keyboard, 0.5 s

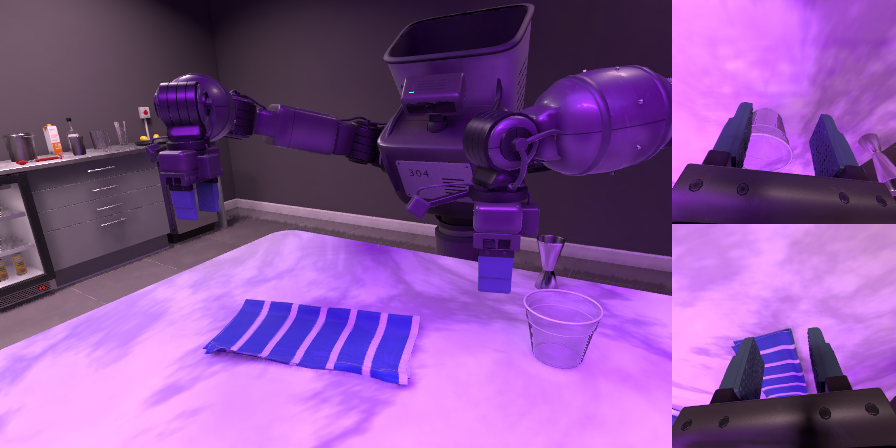R -251 179 702, -2 100 -2, 38 2 92, 45. L 196 243 515, 1 100 -1, 32 0 95, 58. Camera 348, -2 30 95, 100 6 0

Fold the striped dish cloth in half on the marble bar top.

R> d26 f46 s93 k4 e5 j1 x19 L> a72 f22 s44 q1 x30
